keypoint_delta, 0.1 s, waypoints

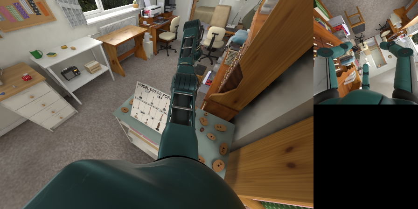R 224 347 669, 19 61 77, -38 -68 63, 78, tips 0 -47 153, 41 24 152, -41 24 152. Base. Head 32 52. Camera 1532, 0 79 61, 100 0 0

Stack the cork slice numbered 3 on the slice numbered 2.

R516487494502502492485525489t500500500i500500500m500500500 B501500500 E499500
